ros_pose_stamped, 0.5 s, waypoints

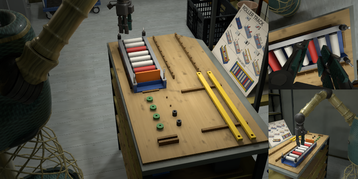R 664 153 179, 1 0 -100, 75 67 1, 32. Base. Camera 11 -1339 989, 33 73 -60, 89 -45 -5
pose: {position: {x: 0.6641, y: 0.1535, z: 0.1788}, orientation: {x: 0.408, y: 0.913, z: 0.001, w: 0.004}}
gripper: {position: 0.0323}
base: {forward: 0.0000, left: 0.0000, turn_left: 0.000}

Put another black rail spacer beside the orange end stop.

pose: {position: {x: 0.6500, y: -0.0395, z: 0.1575}, orientation: {x: 0.449, y: 0.894, z: 0.000, w: 0.004}}
